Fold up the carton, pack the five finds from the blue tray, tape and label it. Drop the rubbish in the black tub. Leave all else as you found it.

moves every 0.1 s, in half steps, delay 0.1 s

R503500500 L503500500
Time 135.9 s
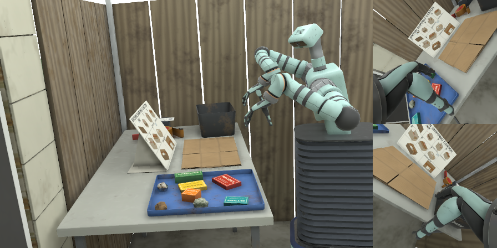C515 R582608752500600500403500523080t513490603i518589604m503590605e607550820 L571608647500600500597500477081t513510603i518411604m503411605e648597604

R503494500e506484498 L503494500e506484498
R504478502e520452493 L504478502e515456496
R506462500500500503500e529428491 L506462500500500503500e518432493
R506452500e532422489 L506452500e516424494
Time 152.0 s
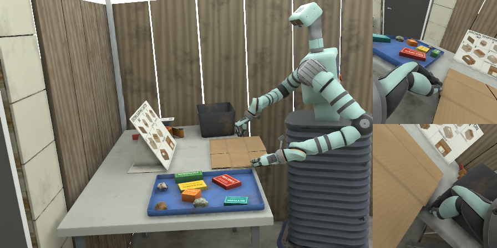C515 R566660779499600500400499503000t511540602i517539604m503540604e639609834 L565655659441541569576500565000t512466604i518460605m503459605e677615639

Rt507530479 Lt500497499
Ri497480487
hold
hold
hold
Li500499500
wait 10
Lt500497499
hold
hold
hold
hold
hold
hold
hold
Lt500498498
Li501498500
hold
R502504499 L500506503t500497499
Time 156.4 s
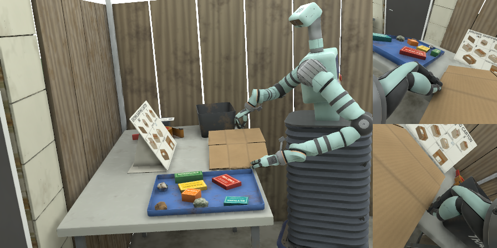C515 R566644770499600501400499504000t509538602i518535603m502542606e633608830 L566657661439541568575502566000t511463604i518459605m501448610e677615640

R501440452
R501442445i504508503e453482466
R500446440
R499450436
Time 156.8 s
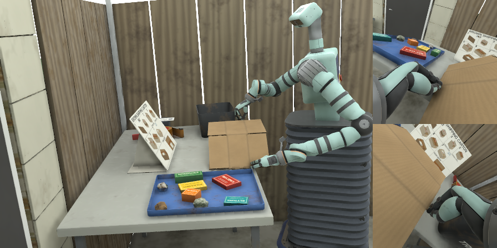C515 R566630761499600501400499503000t509536601i518533602m502542606e625604825 L566657660440541568575501566000t512461602i519457606m501447611e677615640

R499458430
R500464425
R501474421 Li499505498m501503497
R500484419m501499499 Lt502497499i499506497
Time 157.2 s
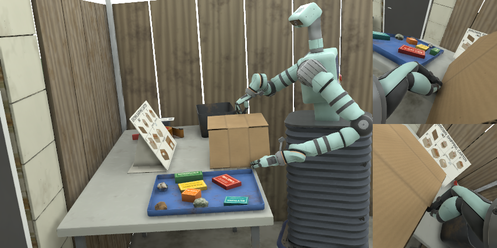C515 R565621745499600500400499503000t509537601i519536603m502542606e614601814 L565658662440541569576501565000t512460602i518458606m503459606e677616640

R500494422 Lt502496499i498507497m501503497
R501502426 Lt502495499i498508497
R500508432 Lt502493498i498510497m500506498
R501512442 Lm500507498
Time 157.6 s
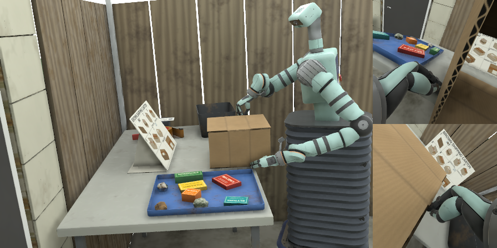C515 R565620729500600501400500503000t509537601i520537604m502543606e608599798 L565659662441541569576500565000t511460603i517457606m504458606e677616640

R501516452 Lt502498499i500507497m500506498
R501520457i501504501m500498499e494492468 Lt503497499
R500522466e489480481
R501522476e488478489 Lm501504498
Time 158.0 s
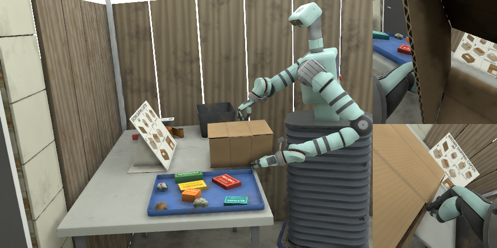C515 R564624717500600501400500503000t509537601i519537604m502542606e606596788 L565658662441541569576500565000t511463603i518460605m503460606e677616640

R501520483e491482495
R501516492e493486498
R502514496e496490501 Li499504498
R502512499m501498499e496492501 Lt502497499i499503499
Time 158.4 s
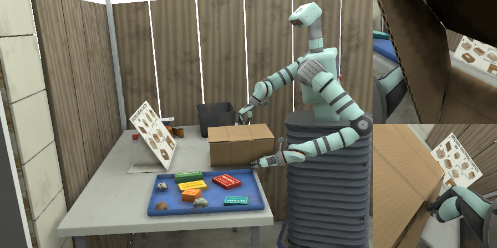C515 R564627715499600500400499503000t509537601i519537604m502542606e604593787 L565658662441541569576500565000t511463603i518460605m503460606e677616640

Lt502498500i500502500m500503499
Lt502499499
Rt500500501 Li501502499m500502499
Ri501503501 Lt501499499
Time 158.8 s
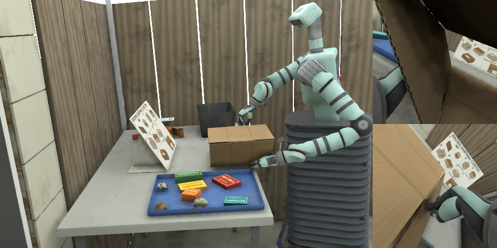C515 R564628714499600500400499503000t509537601i519537604m503542606e604592787 L565658662441541569576500565000t511464603i518460605m503460606e677616640

hold
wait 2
R501494504 Li501500500
R502480514
R502470530i501502501m500496499 Lt500499499
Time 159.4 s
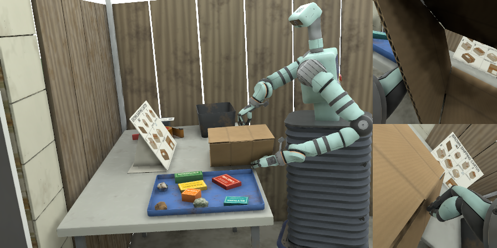C515 R565628715499600500400499503000t509537602i519537604m503542606e603592787 L565658662441541569576500565000t511464603i519461604m503460606e677616640

R502468553i501501500 Li500499500m500501499
R503474566i501502501m500498499
R501486567i500502501 Li500498501m500498500
R501498567
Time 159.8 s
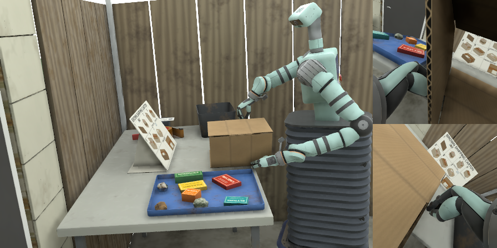C515 R565621725499600500400499503000t509537602i520538604m502542606e604591797 L565658662441541570576500565000t511464603i519461605m503460606e677616640

R501506572e524516563
R501514580e532522567
R504524583
R503526578
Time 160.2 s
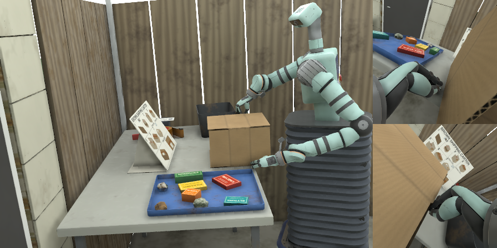C515 R565622741499600500400499503000t510537602i520540605m502542606e609594811 L565658662441541570576500565000t511464602i520459605m503459605e677616640

R501518570
R500510565i499499500
R503508566
R502506553 Li499501499
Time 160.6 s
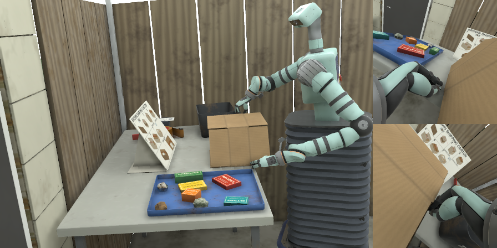C515 R565626757499600500400499503000t510537602i519540605m502542606e617595825 L565658662441541570576500565000t511464602i520459605m503459606e677616640

R502504527
R501500507 Lm500500499
hold
hold
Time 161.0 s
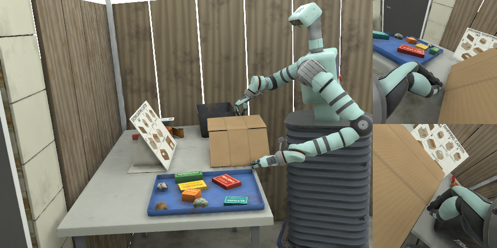C515 R566627764499600500400499503000t509537602i519539605m502542606e622595831 L565658662441541569576500565000t511464602i519460605m503458606e677616640

hold
L495498507505512503500
L492498509508526506500e400424331
R498500494 L495502504509528505500
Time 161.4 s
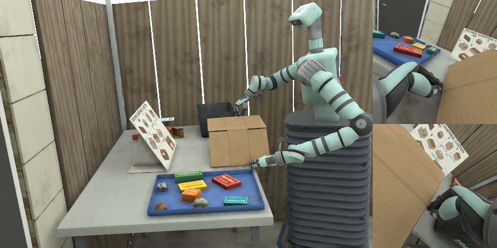C515 R566627765499600500400499503000t509537602i519539605m502542606e622595830 L565658664445538574580500560000t510464602i519460605m503458605e673613631

R497500481 L499502508505518503500i501499500m500501500
R497496466 L500502513501508502500
R499480449 L503502513t501497499i500502499m500505499
R500470435 L503502510t501496499
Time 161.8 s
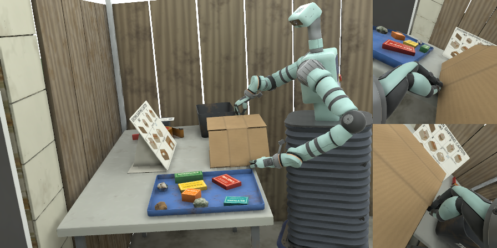C515 R565625759499600500400499503000t509537602i518538604m502542606e619595827 L564658665453534581586500550000t511464602i519461605m503457606e657603613

R501476423 Lt502496499i499501499m501503498
R497482419 L498502504t502494499i499501499m501502498
R499486420 Lt502493498i499502499m501502498
R501494423 Lt503492498i499503498
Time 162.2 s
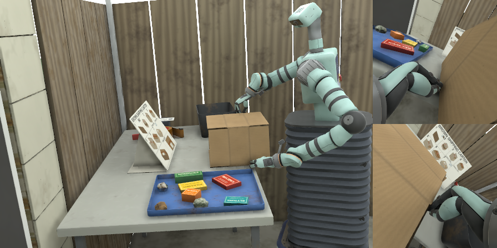C515 R564620742500600500400500503000t509537602i519539605m502542606e609592814 L564658666453534581587500550000t510463602i518461604m503458605e658604614

R501504429i499499500 Lt503491497i499504498m501504498
R500510435 Lt503494499m501506498
R501514445 Lt503496500i499501500m501504499
R503518453 Lt503496499m500503498
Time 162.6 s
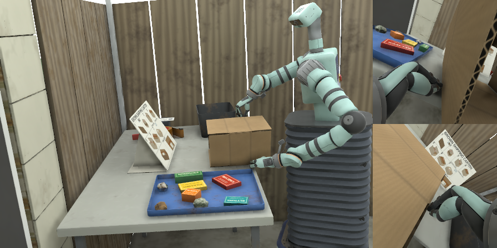C515 R564621726500600501400500503000t509537602i518539604m502542606e604591799 L564659666453534581587500550000t510462603i518462604m503458606e658604614

R501520460 Lt503498499i499499500m500501498
R501522467 Lt503498500
R502522475 Lt503493498i499505498m501504498
R502520480i501500500 Lt503498500i500501500m500502499
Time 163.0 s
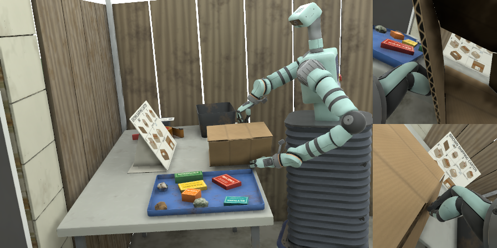C515 R564625718500600501400500503000t509536602i518538604m502542606e604592790 L564659666453534581587500550000t510463604i517460605m503458605e658604614

R502522480t500501499e496490485 Lt502499499i501500500
R500526482e491478486 Lt502500500i501499500m500502499
R501516489e494486492
Rt500501500 Lt502500500
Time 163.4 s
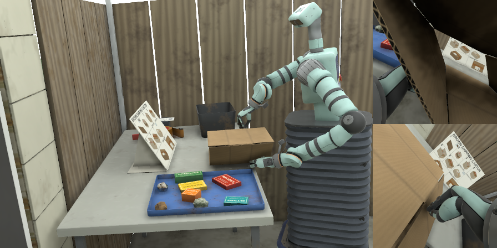C515 R563630714499600501400499503000t509536602i518537604m502542606e603590786 L564659666453534581587500550000t510463603i518460605m503457606e658604614

Rm501498499 Lm500501499
Lt501500499
hold
Lt501499499m500502499
Li501499500
hold
R503504500
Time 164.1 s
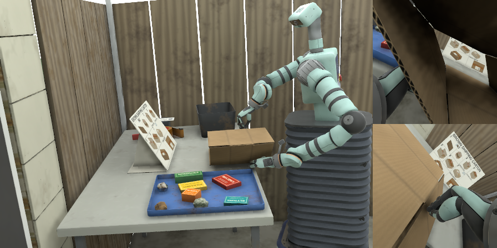C515 R563630713499600500400499503000t509536602i518537604m503542606e602590786 L564659666453534581587500550000t510464603i518461604m503458605e658604614

hold
Rt500501499i500502501 Li501498501
hold
hold
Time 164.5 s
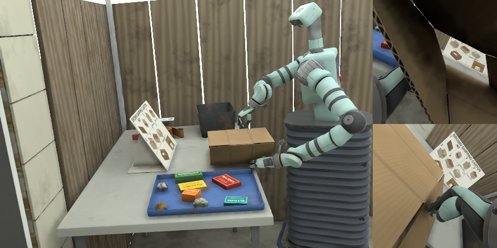C515 R564630713499600500400499503000t509536602i518536603m503542606e602590786 L564659666453534581587500550000t510464603i519461605m503458605e658604614

R503500503m500498499
R502480522
R503460544
R503458566
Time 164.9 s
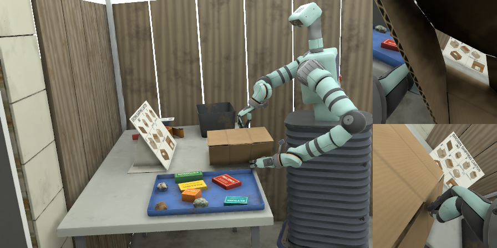C515 R564628715499600500400499503000t509536601i518538604m503542606e602589788 L564659666453534581587500550000t511464603i520459605m503458605e658604614

R503466576
R503480576 Lt500499500i499500500
R502492571e517508561
R502502574e527516563
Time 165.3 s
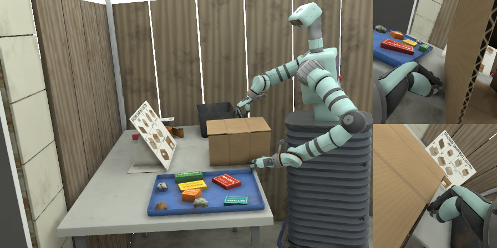C515 R564621730499600500400499503000t509536601i518539604m503542606e603587803 L564658666453534581587500550000t511463603i519459605m503458605e658604614

R503512581 Li500501500
R504520586
R504526586
R505520577
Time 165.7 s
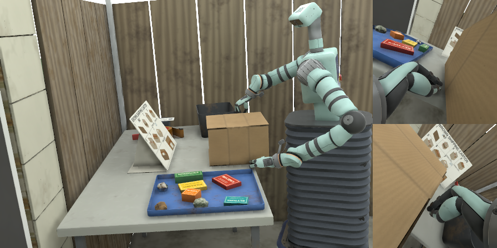C515 R565624750499600500400499503000t509536601i518539604m503542606e613591822 L564658666453534581587500550000t511463603i519459605m503458605e658604614

R504514567
R501508564
R502504561
R504504539
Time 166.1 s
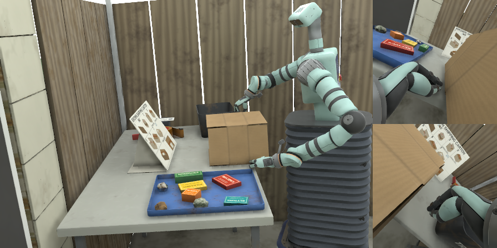C515 R565626765499600500400499503000t509536601i518539604m503542606e622591833 L564658666453534581587500550000t511463603i519459605m503458605e658604614

hold
R500502500 Li499501499
hold
hold
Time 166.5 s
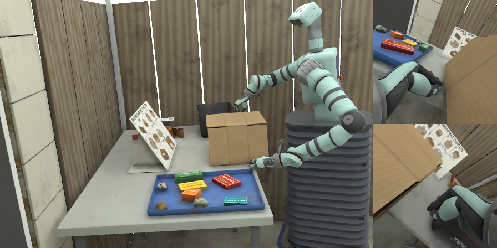C515 R565627768499600500400499503000t509536601i518539604m503542606e623591834 L564658666453534581587500550000t511463603i519459605m503458605e658604614

hold
hold
Lm501502499
hold
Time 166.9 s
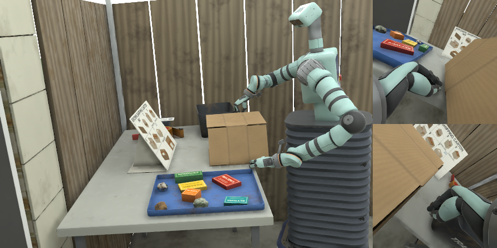C515 R565627768499600500400499503000t509536601i518539604m503542606e623591834 L564658666453534581587500550000t510463603i518459605m503458605e658604614

hold
hold
R496498498495496504500t500499500i501501500m500500499 L503496500488504502500t500501500i500500501m500500499
R491496495491490508500t500488502i501512503m499511501 L502490499475510505500t500513502i501489503m499489502
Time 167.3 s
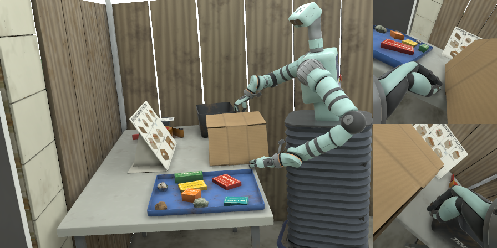C515 R565627768499600500400499503000t509536601i518539604m503542606e623591834 L564658666453534581587500550000t510463603i518459605m504458605e658604614

R489500493487486513500t500473502i501528503m499523501 L503486500468516509500t500528502i501474503m499475502
R488504492481484518500t500467501i501533502m500530500 L503482500462520511500t500533501i501470501m500473501
R489510493474480525500t501475500i500528500m501522499 L498480501460524515500t501525500i499479499m500481499
R492516494468478530500i499516497m502514498 L496478501460526518500t501513499i499486497m501486498
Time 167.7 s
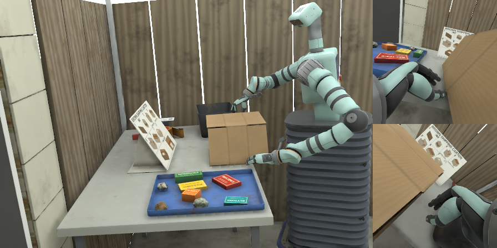C515 R562627766491599490401490494032t509516604i519559609m502561607e627594837 L565656666459551576591516538035t511485605i520438608m503438607e661602614

R493522495466480534500t502495500i499508498m501506499 L494478502465524521500i499493498
R493526498464484535500 L491478502472524523500m500495499
R496530498463486536500 L488478502479522525500t501500500i499498500
R496530498462488539500t501500501 L486478502483518527500i499500500
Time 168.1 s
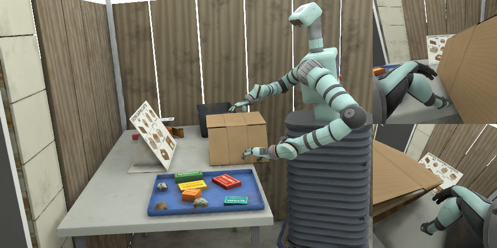C515 R560630764472589464408464485060t510502603i518574606m503575605e642604840 L564651666464564568592538513061t511497604i519425605m504424605e655597608

R497530500462490539500 L484478500490516532500
R496532501464492541500i499501500 L482476500495514535500
R492530499465496542500t501501500 L475474498502510540500
R489526499468500540500 L469472494508504543500
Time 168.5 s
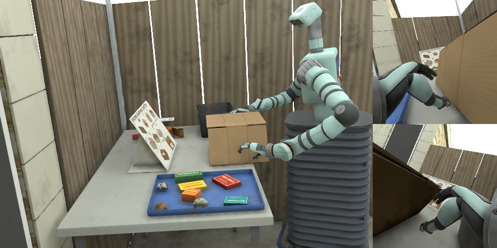C515 R558636763453564439424436491060t511502604i518575606m503575605e656618833 L560646666457561567581559498061t512497604i518424605m503424605e647593605

R489518499476504531500t501501500 L471474493512500539500
R489508499484508521500 L474476493513498534500
R493504501492506512500 L485486497508498519500
hold
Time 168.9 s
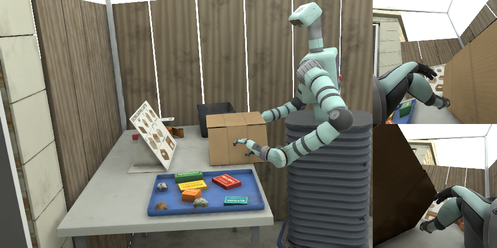C515 R554639763439538431442419507060t512503604i517576606m503575605e660629818 L552639665442539572558581503061t512497604i518425605m503424605e642600608

L500500500
hold
R500500497 L500502503
R501500489 L501502517
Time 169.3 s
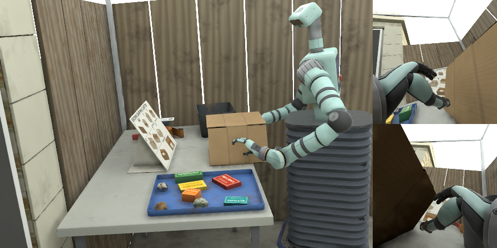C515 R554639763438537431443418507059t512503604i517576606m503575605e660630818 L552639665442538572558582504061t512497604i518425605m503424605e642600608

R500500479 L503500531
R500500469 L502500537
R500500463 L501500538
R501500467 L501500536
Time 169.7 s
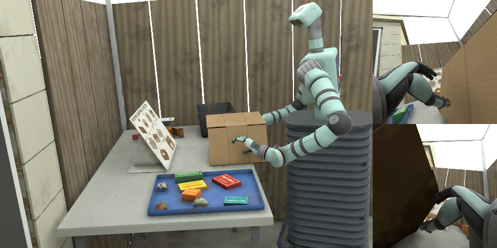C515 R554639757438537431443418507059t512503604i517576606m503575605e659631815 L552639671442538572558582504061t512497604i518425605m503424605e643603610

R501500473 L503500529
R501500473i501500499 L502500527
R499498474 L501498526
R497482481499500496500 L497484515502500496500t503502500
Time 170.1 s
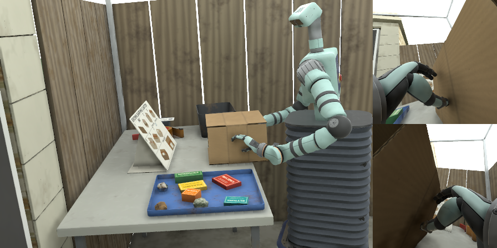C515 R554638751438537431443418507060t512503604i517577605m503575605e659633810 L552639678442538572558582504059t511496604i518425605m503424605e643607612

R497466490499500490500 L494466505501500492500
R493460488500500482500t503500501i502498501 L487458500500502482500t506501500
R488460486498500473500 L482460497500504472500i502499500
R486460486499502467500t504500501i503498501 L479460497499504467500t507501501
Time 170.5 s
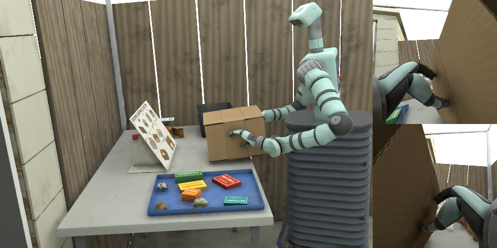C515 R552632749442544432434425508061t510503604i516576605m503575605e657632811 L550632678446544572566575503060t509497604i516425605m503424605e644604610

R484460484499502464500t505501500i503498500 L478460495499502464500t508501501i503499500
R483460483498502463500t504506500i502495500m500498499 L476462494499504462500t508501501
R483462483498502463500t504517500i501489500m500494499 L475464495499504462500t509501500i503499500
R482466481498502460500t504528497i501482499m500491499e437468509 L475466495498504460500i503499500
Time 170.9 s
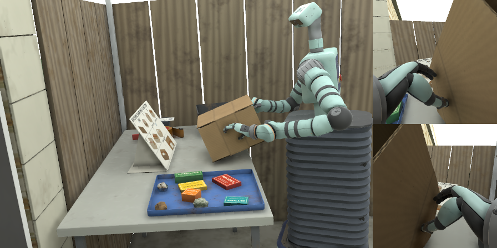C515 R549624747454557432416447511059t509503604i516575605m503574605e649627815 L545624675463558572585553500060t510497605i517425605m503424605e641597606

R483470480497502459500t504520499i501487500m500495500e433462504 L474468493498504460500t509502500i503499500
R483474480497502459500t504506499i502495500m501500500e434462496 L472474495498502457500i504499500
R480476480498502457500t504493501i502504501m500504501 L472480495498502457500t507502500e429432481
R480482480497502456500t504489502i502506501m500505501 L472486492497504459500e426416484
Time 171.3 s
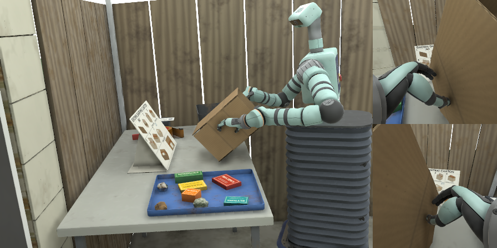C515 R545618744473568432404476514032t509522603i516564605m504569605e635619817 L540618673485568572597524498061t514497605i517423605m503424605e632588602

R482488481495502457500t504488502i502508501 L471488493495504457500t505502500i504501501e424418493
R482496481497502459500t505489501i502508500m500503500 L472494495495504457500i504502501e429434502
R482500481495502457500t505492501 L472500495497504459500t502501500e431452511
R482504481494504458500t506494500i501505500 L472506495495504460500i503504501e435464516
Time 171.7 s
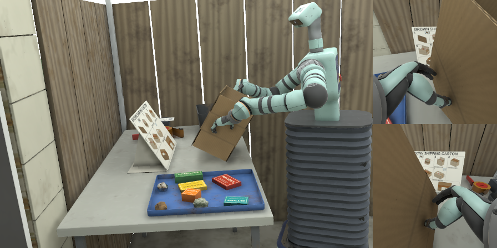C515 R541617741494571430402508517047t507511604i516569605m503574605e622610814 L534617670510571570599491495063t516498605i518422605m503424605e616572600

R483508483495504460500t506495500m500501500 L475508495495504460500t499499500i501503501m500501500e436470520
R484514484495502463500i501504500e477480482 L478512495495504463500t498491500i500507501m500503500e438482523
R484518484496502464500t506497501e463462474 L478516495495504465500t498483500i500512501m500506500
R483520486497502466500t506497501e464452476 L479518494496502467500t500478498i500516500m500507499
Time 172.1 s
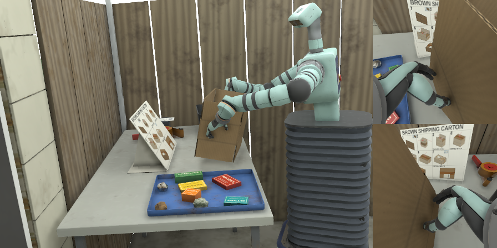C515 R538620738514567427409538517054t507507604i516572605m503575605e613602809 L529620668533567567592462494059t514495605i517422606m503426605e602566604

R487520487496504470500e473462473 L482520494497502471500t500487499i501513500m500504500
R494528490496504477500 L489528499498502478500t500498500i502506500m500499500
R498532494497502487500 L494532502498502486500t500507501i502500500
R501520504498502494500 L498520494t500510501i502498500m500496500
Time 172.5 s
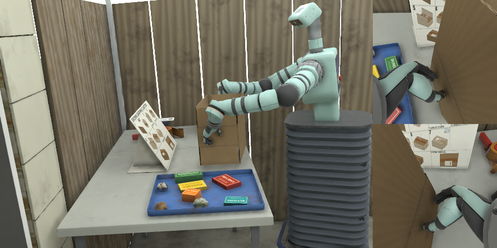C515 R535625737526561425419556518056t508506604i516573605m503575605e607595804 L525625666546561565583444494037t513480604i516431606m503430605e593571609

R503506516 L498504486t500510501i502497500
R506500526i501501500 L499500477t500508500i501497500m500497500
R507500530t500498500i501501500m500501500 L498500470t500506500m500500501
R506500539 L496500464t500507499i500496499m500498500
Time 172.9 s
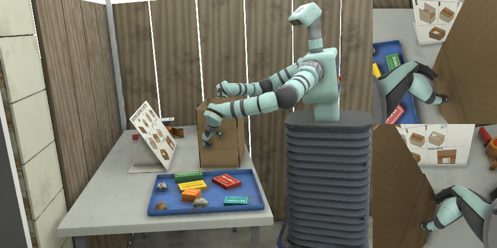C515 R536627740526560425420557518057t513504605i517574605m503575605e608596804 L524627662547560564582443493051t512491605i518428606m503426605e592573610

R508500540i500501500 L496498461
R505500527 L499498477i500497500
L502500493
hold
